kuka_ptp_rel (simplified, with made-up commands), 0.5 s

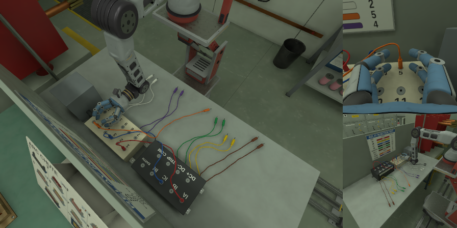R joints -6 82 108 6 -100 93, 799 44 111, 100 0 0, 0 -100 -4, 40, tips 19 -29 147, 18 28 147, -18 29 146, -18 -29 146. Torso joints 591. Base. Camera 862 500 830, -36 -28 -89, -64 77 1

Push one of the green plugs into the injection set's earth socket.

PTP_REL {A1 -2.54, A2 -11.64, A3 20.07, A4 -2.04, A5 7.38, A6 5.42}
GRIP(39.9)
